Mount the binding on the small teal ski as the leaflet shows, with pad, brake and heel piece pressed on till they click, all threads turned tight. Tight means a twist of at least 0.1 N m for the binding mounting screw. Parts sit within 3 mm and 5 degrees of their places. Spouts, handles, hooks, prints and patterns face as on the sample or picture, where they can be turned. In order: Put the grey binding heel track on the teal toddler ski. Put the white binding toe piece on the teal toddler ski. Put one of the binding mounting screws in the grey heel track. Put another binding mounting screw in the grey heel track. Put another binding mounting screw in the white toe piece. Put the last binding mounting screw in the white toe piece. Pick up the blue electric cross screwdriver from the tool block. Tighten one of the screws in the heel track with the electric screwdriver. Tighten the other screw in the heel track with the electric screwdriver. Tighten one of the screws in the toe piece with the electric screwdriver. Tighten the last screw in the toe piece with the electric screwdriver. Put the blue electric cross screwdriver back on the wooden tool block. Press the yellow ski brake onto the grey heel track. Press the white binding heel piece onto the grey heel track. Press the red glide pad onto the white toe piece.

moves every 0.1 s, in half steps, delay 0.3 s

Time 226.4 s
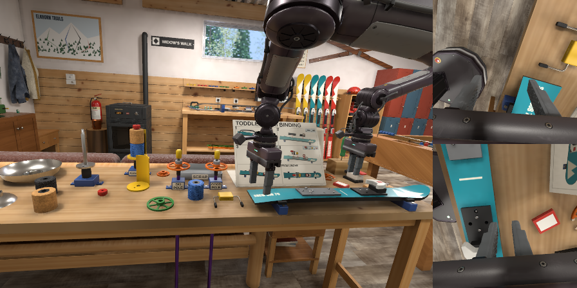C514 R649572453500600500486500599020e716469450 L537569397500600500465500594068e529470329

R598514545
R598514545e568520471
R598514545e565524468
R593520541e556530470
R583532537e542528476
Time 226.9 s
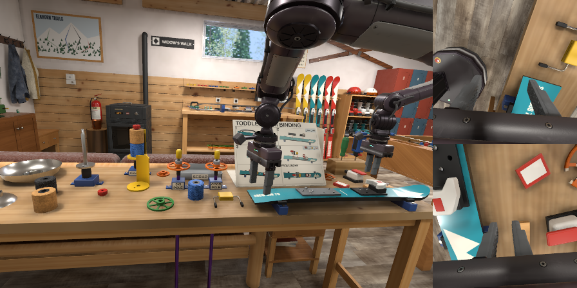C514 R676575466500600500486500599020e739472442 L538569397500600500465500594068e529470329

R562540528e524526487
R533538515e507522498
R511526505
R503512500
hold
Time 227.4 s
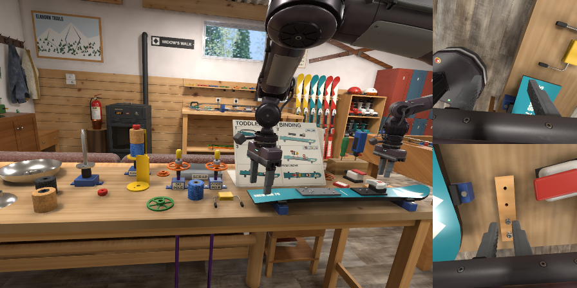C514 R695583474500600500486500599020e749480437 L538569397500600500465500594068e529470329

hold
hold
R499508499
R496520499
R497524497
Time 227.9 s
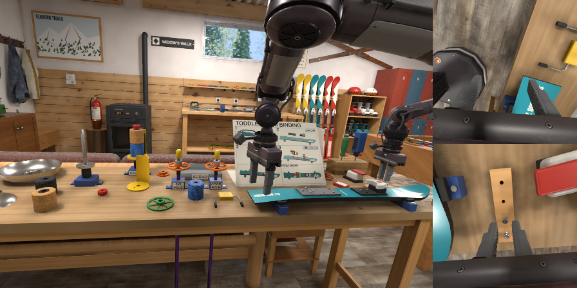C514 R696586475500600500486500599020e749480437 L538569397500600500465500594068e529470329

R500518497
R501510499
hold
hold
hold
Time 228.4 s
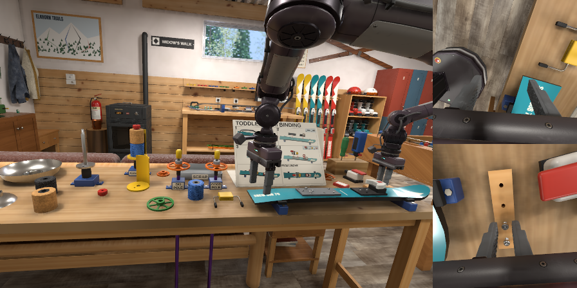C514 R695591475500600500486500599020e747482438 L538569397500600500465500594068e529470329

R500498497500500500480
hold
hold
hold
hold
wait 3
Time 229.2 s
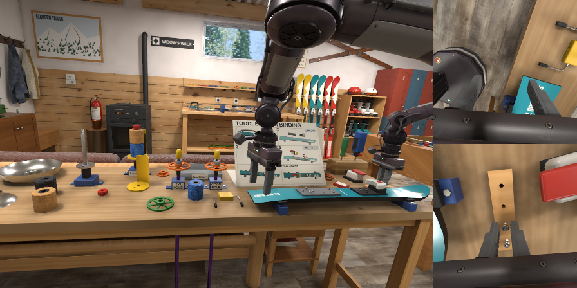C514 R695591475500600500486500599010e747482438 L538569397500600500465500594068e529470329

R501490499
R501474499
R497450497
R491430492
R475424480
R454430465
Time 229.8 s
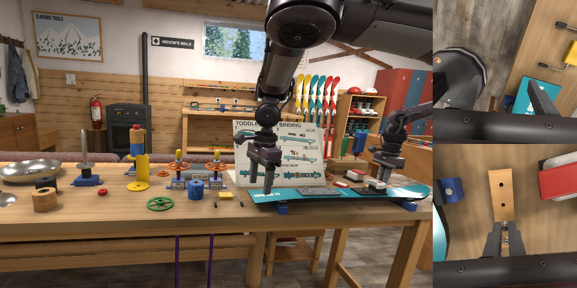C514 R695587475500600500486500599009e748480437 L538569397500600500465500594068e529470329

R438448452
R425466446e464482527
R419478443e450482533
R417482442e443486534
R419482440e439486533
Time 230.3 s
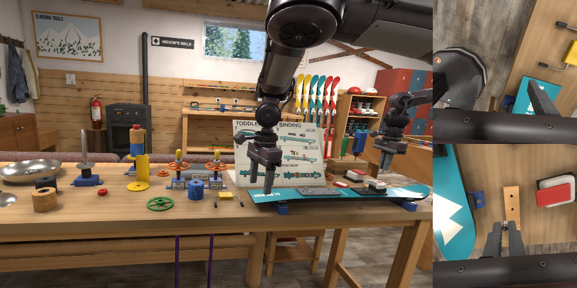C514 R682570465500600500486500599009e746476439 L538569397500600500465500594068e529470329

R419482440499500501500e429476532
R420486442e422474528
R420494442e417488527
R429514447e416504523
R444542461
